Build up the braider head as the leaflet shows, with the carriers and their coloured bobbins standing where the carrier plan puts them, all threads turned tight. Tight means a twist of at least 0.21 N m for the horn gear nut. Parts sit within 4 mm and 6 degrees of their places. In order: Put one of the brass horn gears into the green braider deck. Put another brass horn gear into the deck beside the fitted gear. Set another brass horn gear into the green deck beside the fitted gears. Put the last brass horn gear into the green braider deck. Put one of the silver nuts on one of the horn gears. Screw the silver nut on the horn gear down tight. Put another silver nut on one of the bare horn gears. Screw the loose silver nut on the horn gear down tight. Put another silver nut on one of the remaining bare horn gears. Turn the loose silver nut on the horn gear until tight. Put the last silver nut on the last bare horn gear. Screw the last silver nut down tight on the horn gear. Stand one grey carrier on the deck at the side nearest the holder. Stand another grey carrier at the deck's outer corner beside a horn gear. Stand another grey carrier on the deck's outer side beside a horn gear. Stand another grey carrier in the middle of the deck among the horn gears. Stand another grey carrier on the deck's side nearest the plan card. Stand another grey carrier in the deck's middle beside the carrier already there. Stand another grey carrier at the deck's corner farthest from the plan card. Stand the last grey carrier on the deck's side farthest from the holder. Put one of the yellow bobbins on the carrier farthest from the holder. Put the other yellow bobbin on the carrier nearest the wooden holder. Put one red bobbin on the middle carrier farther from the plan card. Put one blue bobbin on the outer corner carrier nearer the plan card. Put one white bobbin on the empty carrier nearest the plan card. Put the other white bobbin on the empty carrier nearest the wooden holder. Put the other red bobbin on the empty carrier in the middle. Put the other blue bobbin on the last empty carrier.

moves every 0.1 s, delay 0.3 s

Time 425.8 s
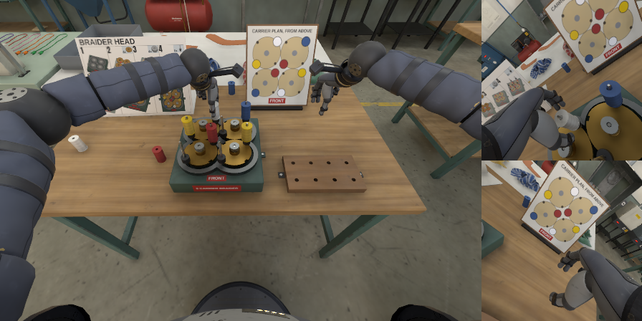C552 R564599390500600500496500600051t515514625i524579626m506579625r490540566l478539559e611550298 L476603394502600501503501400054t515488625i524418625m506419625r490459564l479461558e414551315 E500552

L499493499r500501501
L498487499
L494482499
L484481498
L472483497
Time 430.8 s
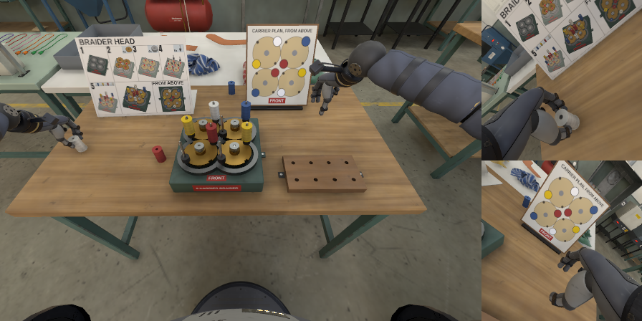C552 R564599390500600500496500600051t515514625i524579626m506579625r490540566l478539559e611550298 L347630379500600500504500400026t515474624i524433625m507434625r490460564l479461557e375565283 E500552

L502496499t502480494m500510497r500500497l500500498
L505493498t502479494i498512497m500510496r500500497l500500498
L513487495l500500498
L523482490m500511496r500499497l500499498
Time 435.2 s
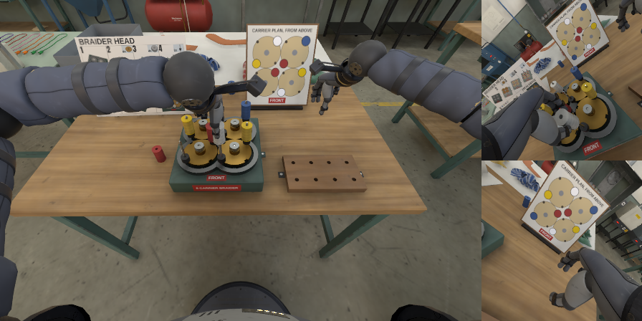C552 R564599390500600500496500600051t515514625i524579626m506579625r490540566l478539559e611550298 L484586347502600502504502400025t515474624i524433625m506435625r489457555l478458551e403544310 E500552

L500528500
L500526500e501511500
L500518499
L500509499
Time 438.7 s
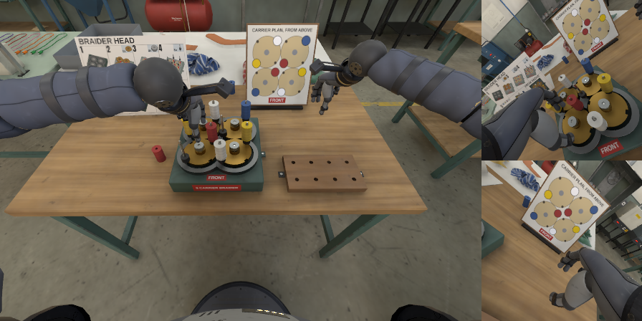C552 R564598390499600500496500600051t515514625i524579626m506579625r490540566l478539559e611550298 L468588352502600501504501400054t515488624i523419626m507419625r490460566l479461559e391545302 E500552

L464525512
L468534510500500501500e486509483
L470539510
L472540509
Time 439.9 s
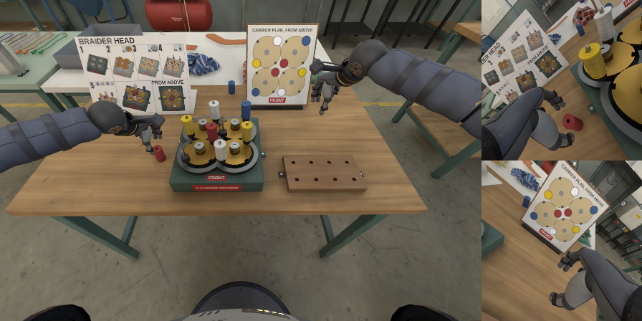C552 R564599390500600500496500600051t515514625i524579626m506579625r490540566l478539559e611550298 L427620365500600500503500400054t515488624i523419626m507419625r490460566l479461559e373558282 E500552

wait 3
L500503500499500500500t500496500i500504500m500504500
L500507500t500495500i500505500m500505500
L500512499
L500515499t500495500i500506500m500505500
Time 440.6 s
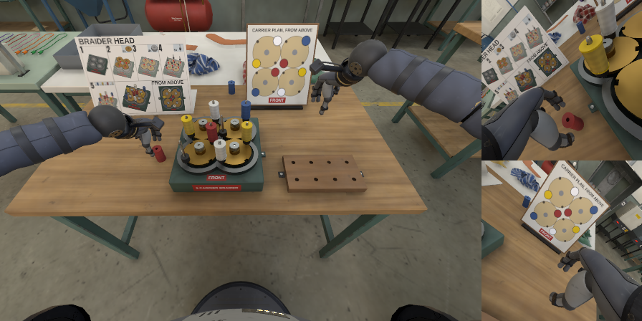C552 R564598390500600500496500600051t515514625i524579626m506579625r490540566l478539559e611550298 L426622366500600501504501400054t515488624i523419626m507419625r490460566l479461559e373559282 E500552

L500513500i500506500m500505500
L500509500t500496500i500506500
L500505500t500496500i500506500m500505500
Lt500496500i500506500m500504500
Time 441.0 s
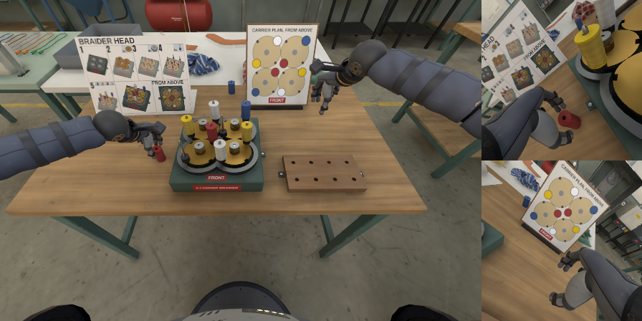C552 R564598390500600500496500600051t515514625i524579626m506579625r490540566l478539559e611550298 L426627365500600499504499400042t515482624i523426626m507425625r490460566l479461559e374561282 E500552

Lt500496500i500506500m500504500
Lt500495500i500506500m500505500
Lt501500500i500501500
Lm500505500
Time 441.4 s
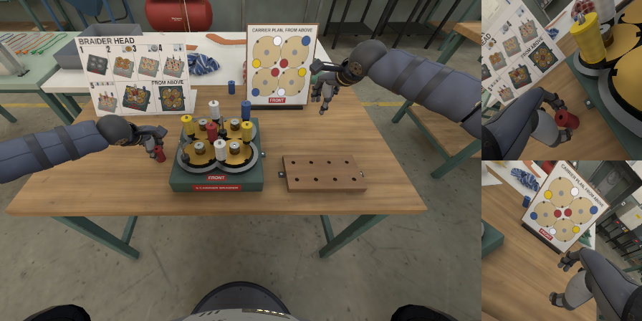C552 R564598390500600500496500600051t515514625i524579626m506579625r490540566l478539559e611550298 L426629366500600500504500400032t515478624i523432626m507431625r490460566l479461559e374561282 E500552

Lm500505500
Lt500497499i500503499m499500500
Lt500486497i499508498m499503498r500500499l500499499
Lt501477494i499512496m499507496r500500497l500500498
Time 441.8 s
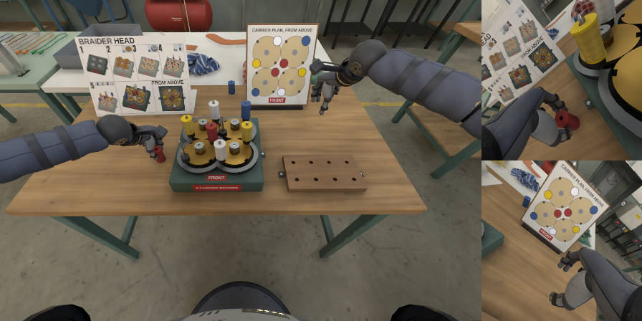C552 R564598390500600500496500600051t515514625i524579626m506579625r490540566l478539559e611550298 L426629366500600500503500400029t515479625i524434626m507435625r490460566l479461559e374561282 E500552

Lt502472492i498515495m500511495l501500497
Lt502480495i498511497m500507497r500500497l501500497
L501496500t502481496i498511497r500500497e500495501
L503490500l500500498
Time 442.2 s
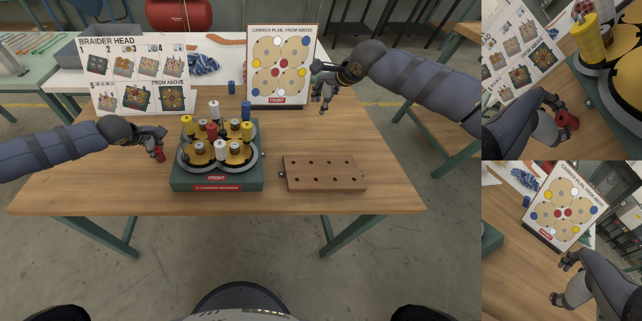C552 R564598390500600500496500600051t515514625i524579626m506579625r490540566l478539559e611550298 L426629366500600500504500400026t514476624i524435626m506436625r490460564l479461558e374561282 E500552

L507480500500499500500r500500497l500500498
L511471501
L515462503500498500500r500499497l500499498
L519456503500497500500
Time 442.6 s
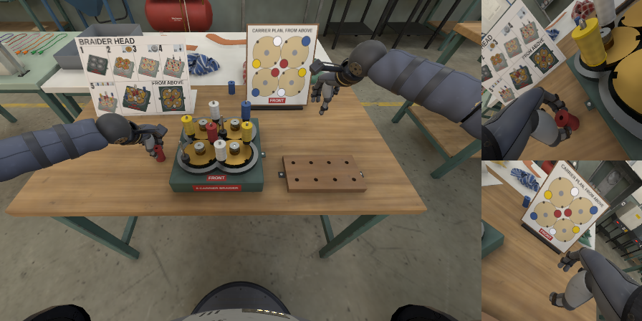C552 R564599390500600500496500600051t515514625i524579626m506579625r490540566l478539559e611550298 L427627366500600500504500400025t514476624i524435626m506436624r490460561l479461555e374560283 E500552

L521454503500497500500e509484514
L521454503499498501500t503480494i498512496m500508497r500499498l500499498e511481516
L521454503499498501500t503481495i498511497m500507498e512481517
Re500501500 L521455503500497500500e514482516
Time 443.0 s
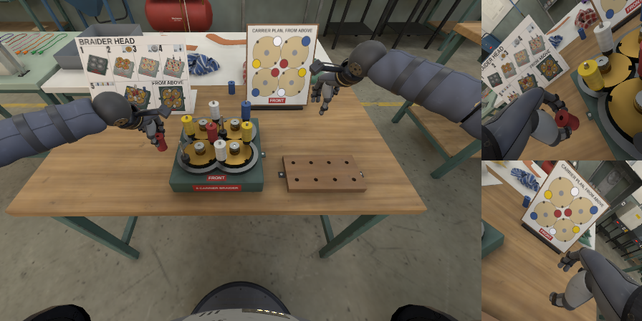C552 R564599390500600500496500600051t515514625i524579626m506579625r490540566l478539559e611550298 L433612367500600500507500400025t514476624i524435626m506436624r490459558l479460553e376556286 E500552

L522455504500497500500r499499499l500499499e516481517
L523458504500497500500e519480518
L528467504500497500500
L535477505500498500500
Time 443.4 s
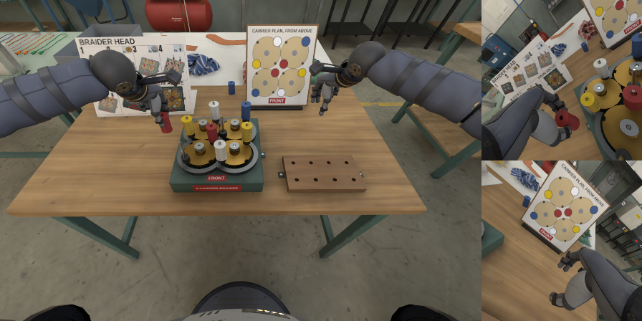C552 R564599390500600500496500600051t515514625i524579626m506579625r490540566l478539559e611550298 L442591368500600500511500401025t515476624i524435626m506436625r490458556l478459551e381548293 E500552

L542490507500498500500
L545502507500497500500
L546510507500497500500
L545513507500497500500e538501521
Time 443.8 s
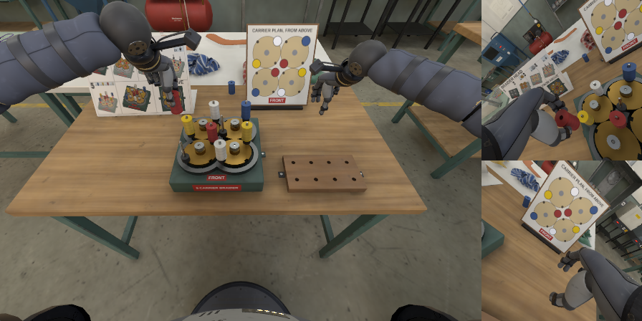C552 R564599390500600500496500600051t515514625i524579626m506579625r490540566l478539559e611550298 L455576370500600500515500401025t515476624i524435626m506436625r490458556l478458551e391541302 E500552

L539514505e535501517
L530512504501498500500i498513496m500508497r500499500e528502512
L518509502t502482495i498512496m500507497
L509505501
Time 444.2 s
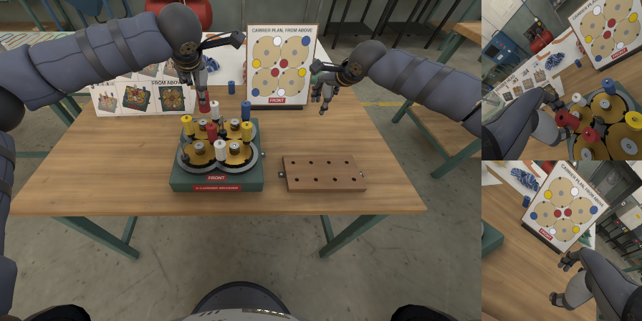C552 R564599390500600500496500600051t515514625i524579626m506579625r490540566l478539559e611550298 L477581373500600499519499402025t515476624i524435626m506436625r490458556l478458551e411541313 E500552

L503503500
hold
hold
hold
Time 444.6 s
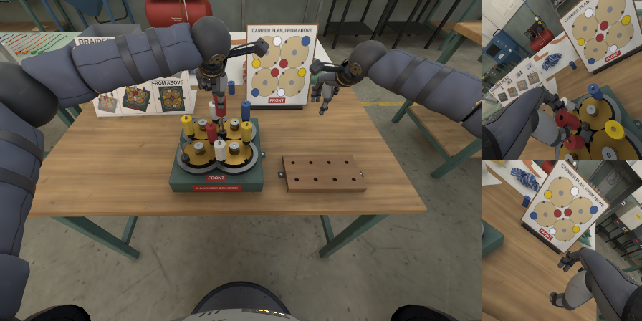C552 R564599390500600500496500600051t515514625i524579626m506579625r490540566l478539559e611550298 L484584374500600500521500402025t515476624i523435626m506437625r490457556l478458550e416542315 E500552

hold
L499501501500500499500
L498502502
L498503502501500499500
L498505501501500499500
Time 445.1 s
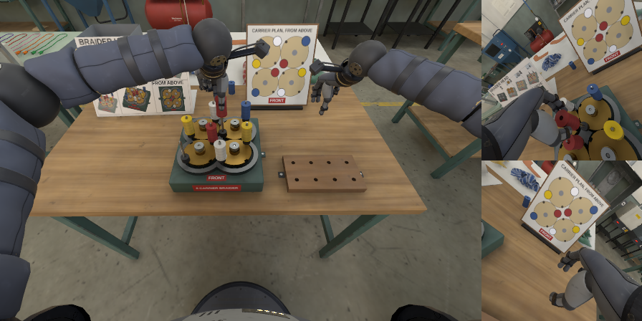C552 R564599390500600500496500600051t515514625i524579626m506579625r490540566l478539559e611550298 L484584374500600500521500402025t515476624i523435626m506437625r490457556l478458550e416542315 E500552

L499508500
L500511500
L500515500
L500521499
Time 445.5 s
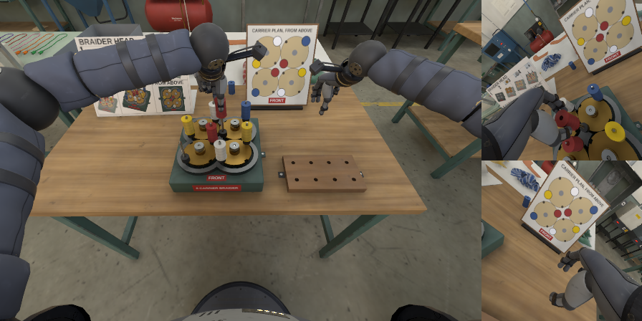C552 R564599390500600500496500600051t515514625i524579626m506579625r490540566l478539559e611550298 L484586375502600501521500402025t515476624i523435626m506437625r490457556l478458550e415543315 E500552

L500526499
L500526500
L500522500
L500514499e500503500
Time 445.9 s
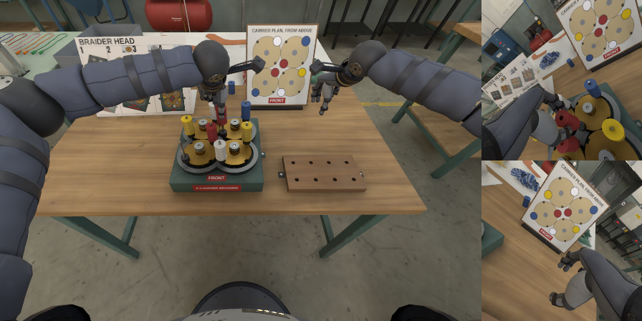C552 R564599390500600500496500600051t515514625i524579626m506579625r490540566l478539559e611550298 L484594375502600500521500402025t515476624i523435626m506437625r490457556l478458550e414547315 E500552

L500507499
L500502500t501481495
hold
hold
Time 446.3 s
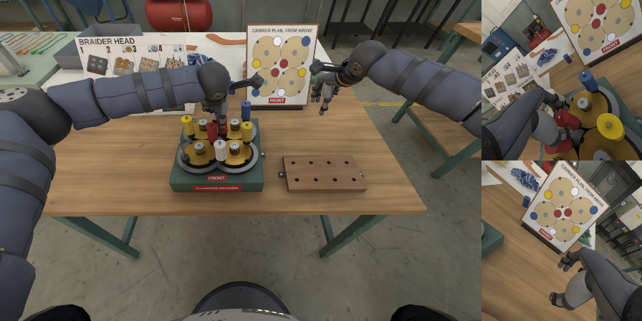C552 R564599390500600500496500600051t515514625i524579626m506579625r490540566l478539559e611550298 L484603375502600501521500402025t515476624i523435626m506437625r490457556l478458550e414551315 E500552

hold
R500500495 Lt501486497i499509498m500505498
R500500489 Lt500495499i500503499m500502499
R500500479 Lt500501500i500499500m500499500
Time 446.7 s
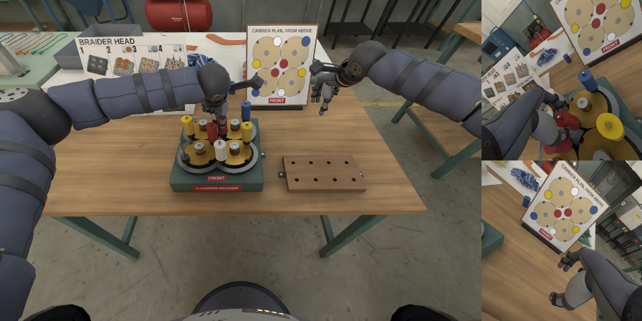C552 R564599390500600500496500600051t515514625i524579626m506579625r490540566l478539559e611550298 L484603375502600501521500402025t515476624i523435626m506437625r490457556l478458550e414551315 E500552

R500499470 Lt500502500i500498500m500498500
R500499466 L500498499t500503500i499497500m500497500
R500500467500500500500 L500494499t500504500i499496500m500496500
R500500475 L500485501t500510500i500487500m500487500r500502503l500501504
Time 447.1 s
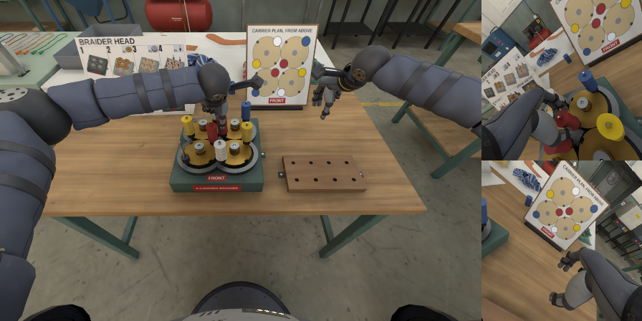C552 R564599383500600500496500600051t515514625i524579626m506579625r490540566l478539559e614550295 L484603375502600500521500402028t514478624i524434626m506435625r490457556l478458550e414551315 E500552

R500500485 L500477502t501506500i501489500r500503504l500501503
R499500494 L501471508500502500500r500501505l501502506
L502470516500503500500r500501503l501501502
L503475528500504500500l501502503
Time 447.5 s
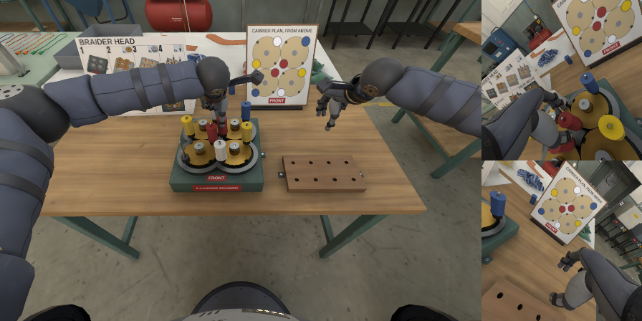C552 R564599370500600501496499600051t515514625i524579626m506579625r490540566l478539559e621550287 L484597375502600501521500402047t514486625i523423626m507424625r490459558l478459553e414549315 E500552

L504484538500504500500r500500502l501501503
L506494545500505500500r500500502e529495508
L506504548500505501500r500500502
L505516544501505501500r500500502l500500501
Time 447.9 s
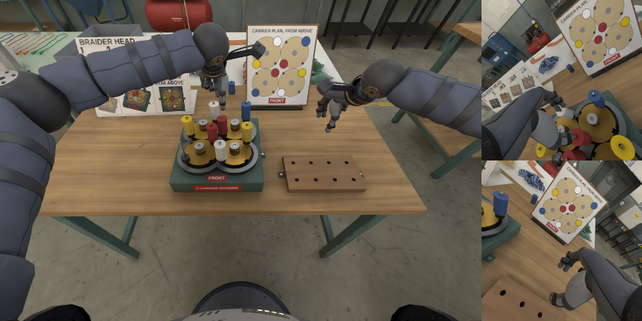C552 R564599370500600500496500600051t515514625i524579626m506579625r490540566l478539559e622550287 L485587384502600500516500401050t515486624i524421626m507421625r490460562l479461556e418545317 E500552

L505527536501505500500r500500502l500500501
L503533526501504500500r500500502
L502534518501503500500
L501527511501502500500
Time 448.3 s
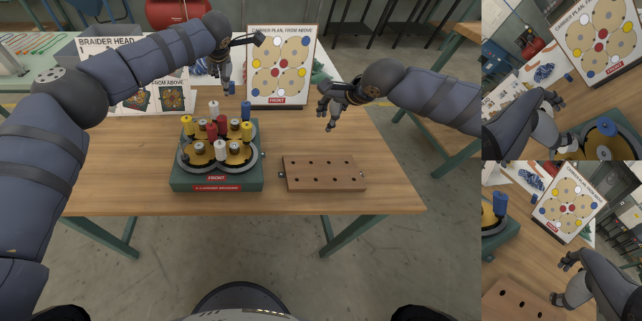C552 R564599370500600500496500600051t515514625i524579626m506579625r490540566l478539559e621550286 L487590404500600499509499400050t515486624i524421626m507421625r490460564l479461559e432546319 E500552

L500517506501502500500
L500508503
hold
hold
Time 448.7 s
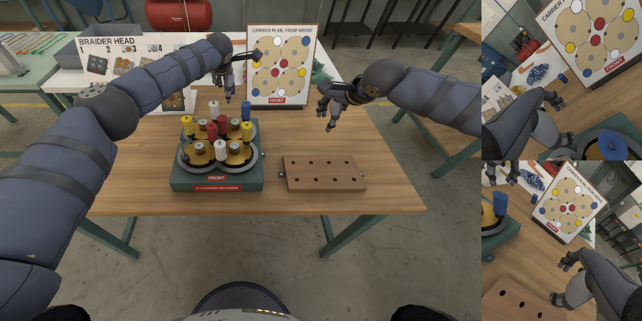C552 R564599370500600500496500600051t515514625i524579626m506579625r490540566l478539559e621550286 L488603411501600499504499400050t515486624i524421626m507421625r490460566l479461559e442553320 E500552

hold
B503500500
B512500500
B524500500
B536500500
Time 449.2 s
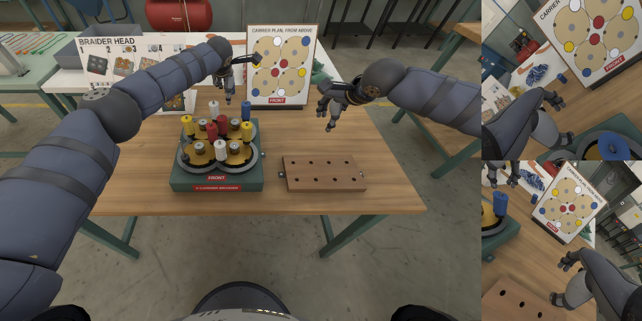C552 R564599370500600500496500600051t515514625i524579626m506579625r490540566l478539559e621550287 L488604411501600499503499400050t515486624i524421626m507421625r490460566l479461559e443554320 E500552

B546500500
B554500499
B559500499
B560500499
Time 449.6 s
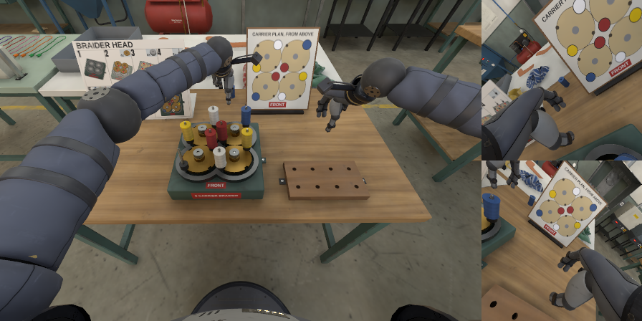C552 R564598370500600501496499600051t515514625i524579626m506579625r490540566l478539559e621550288 L488604412501600500503500400050t515486624i524421626m507421625r490460566l479461559e443554321 E500552

R500500500 B559500499
B555500500
B548500500
B539500500
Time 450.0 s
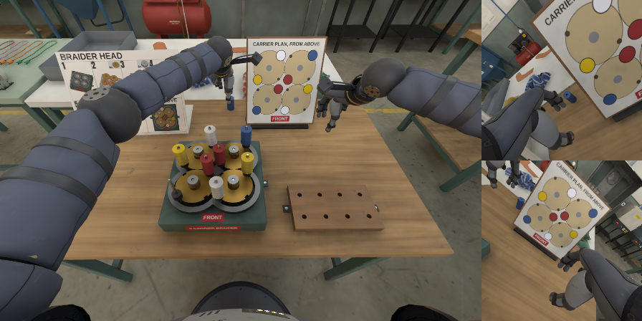C552 R564599370500600500496500600051t515514625i524579626m506579625r490540566l478539559e621550286 L488604411501600500503500400050t515486624i524421626m507421625r490460566l479461559e443554320 E500552

B527500500
B514500500
hold
hold
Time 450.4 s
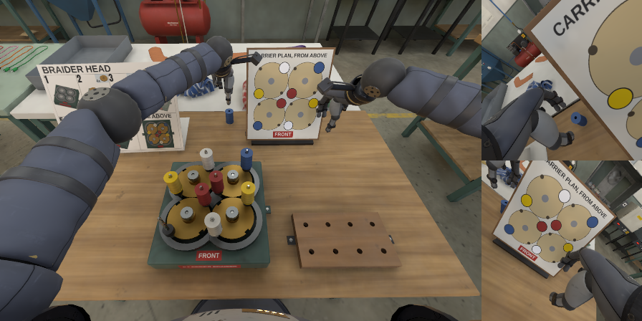C552 R564599369500600500496500600051t515514625i524579626m506579625r490540566l478539559e621550285 L488605411501600499503499400050t515486624i524421626m507421625r490460566l479461559e443554319 E500552

hold
hold
hold
hold
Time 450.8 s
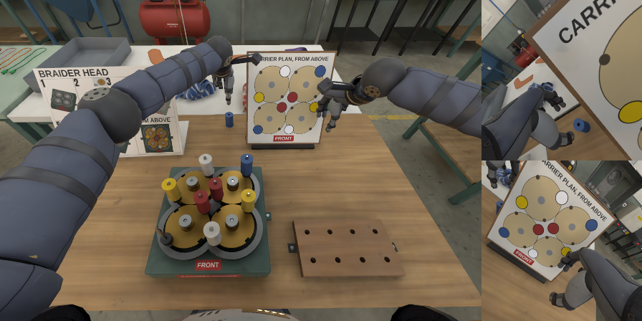C552 R564599370500600500496500600051t515514625i524579626m506579625r490540566l478539559e621550287 L488604411501600500503499400050t515486624i524421626m507421625r490460566l479461559e443554320 E500552

hold
hold
hold
hold
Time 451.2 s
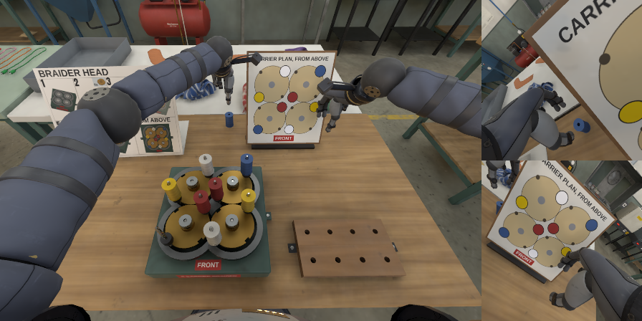C552 R564599370500600500496500600051t515514625i524579626m506579625r490540566l478539559e621550286 L488604411500600499503499400050t515486624i524421626m507421625r490460566l479461559e443554320 E500552

L500505500t500502500i500498500m500497501
L499511500
L499520500m500498500
L499528501
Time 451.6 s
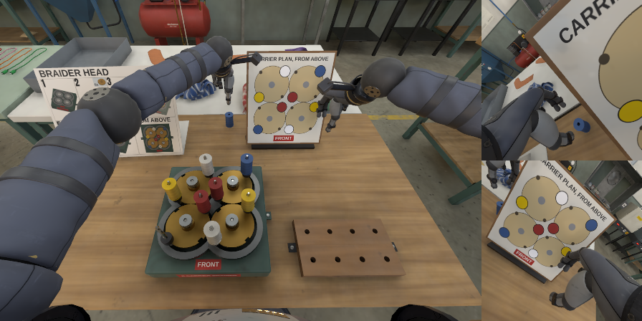C552 R564599370500600500496500600051t515514625i524579626m506579625r490540566l478539559e621550286 L488604411501600500503499400050t515486624i524421626m507421625r490460566l479461559e443554320 E500552

L498532501
L498528501501499501500
L499519500
L500510499500500500500
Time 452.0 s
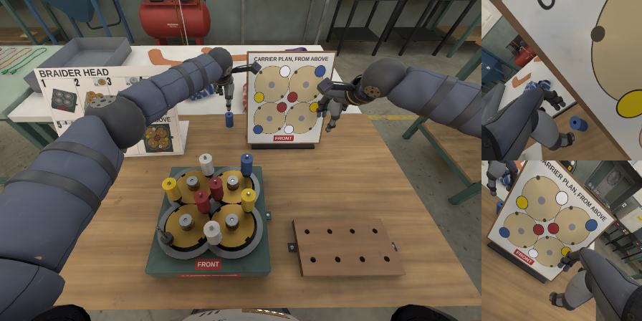C552 R564599370500600500496500600051t515514625i524579626m506579625r490540566l478539559e622550287 L488613411501600499503499400054t515488624i524419626m507419625r490460566l479461559e444559320 E500552

L500504500
L500501500
hold
hold
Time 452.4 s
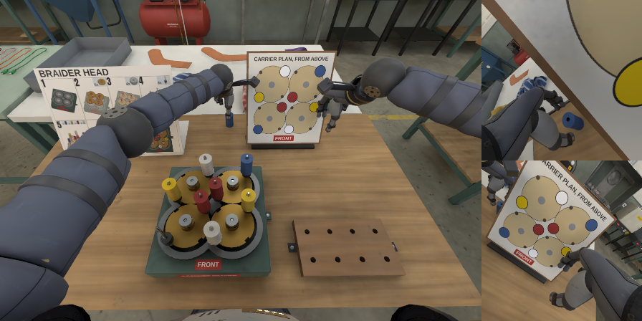C552 R564599370500600500496500600051t515514625i524579626m506579625r490540566l478539559e621550286 L487622412500600500504500400054t515488624i524419626m507419625r490460566l479461559e445563319 E500552

L499503500t500495500i500504500m500504500
L499506500i500505500m500505500
L500511500t500495500m500505500
L500515500t500496500i500506500m500505500
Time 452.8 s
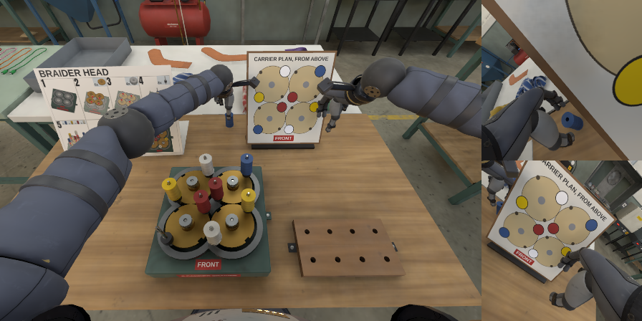C552 R564599370500600500496500600051t515514625i524579626m506579625r490540566l478539559e621550286 L487622412500600500504500400053t515487624i524419626m507419625r490460566l479461559e446564319 E500552

L500514500t500496500i500506500m500505500
L500509500t500496500i500506500m500505500
Lt500496500i500507500m500505500
L500501499t500496500i500507500m500505500
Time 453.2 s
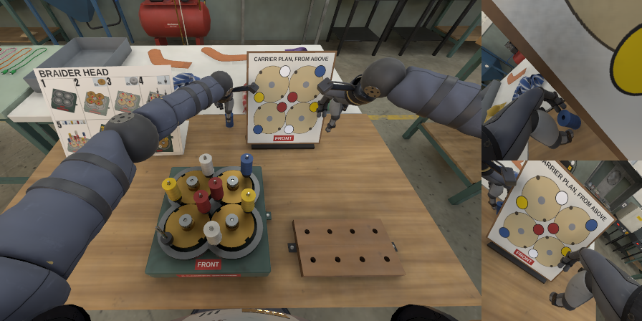C552 R564599370500600500496500600051t515514625i524579626m506579625r490540566l478539559e621550286 L487627412500600500504500400042t515482624i524426626m506425625r490460566l479461559e447566318 E500552

Lt500496500i500507500m500505500
Lt500495500i500502499m500505500
Lt499500500m500505500
Lm500505500
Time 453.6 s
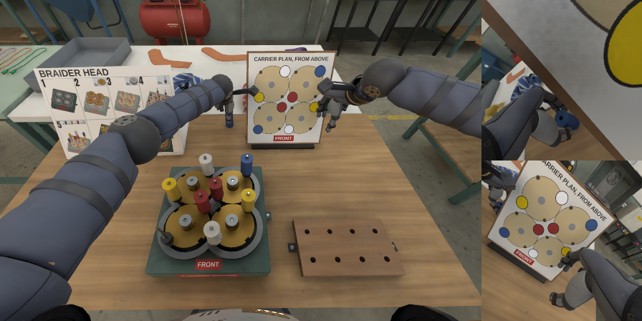C552 R564599370500600500496500600051t515514625i524579626m506579625r490540566l478539559e621550286 L487629412500600500504500400031t515478625i524433626m506432625r490460566l479461559e448567318 E500552

Lt500493498i499506499m500502499
Lt502482496i499509499m500504498r500500498l500499498
Lt502481495i499509498r500500497l501500497
Lt502481495i498510497m499506497
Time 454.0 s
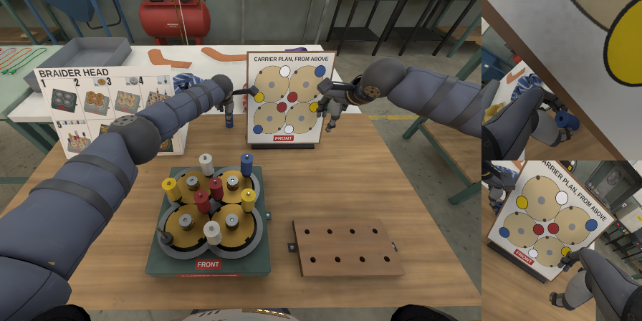C552 R564599370500600500496500600051t515514625i524579626m506579625r490540566l478539559e621550286 L487629412500600500504500400029t515479625i524434625m506436626r490460566l479461559e448567318 E500552

Lt502481496i498511497m499508497r500500497l501499497
Lr500500497l501499497
L499497499500501500500
L499492496500502500500t502481495m500507497r500500497l500500498
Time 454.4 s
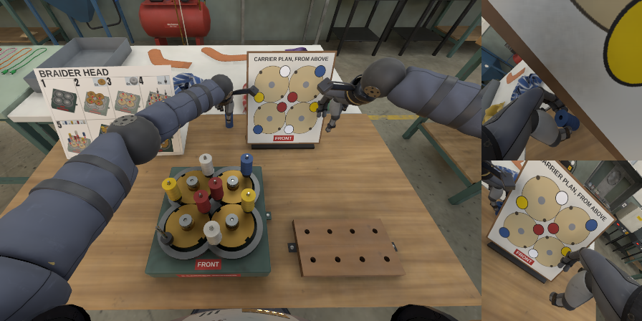C552 R564599370500600500496500600051t515514625i524579626m506579625r490540566l478539559e621550286 L487629412500600500504500400026t515476624i524435626m506435625r490460563l479461557e448567318 E500552

L497485491500506500500e473492502
L495479484500510500500r500499497l500500498e460488501
L494474477500514500500t502479494i498513496m500508497l500499498e452486497
L493472471500517499500t502477493i498514495m500509496
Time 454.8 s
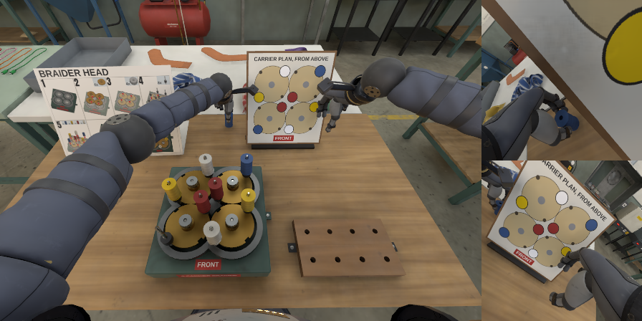C552 R564599370500600500496500600051t515514625i524579626m506579625r490540566l478539559e621550286 L487627410500600500501500400026t515476625i524435626m506435625r490460559l479460554e445567318 E500552

L492471468499519499500t503474492i497515495m500511496r500499499
L492472467499519500500l500499499
L492472468499520500500r499499499
L492471468499520500500r499499499
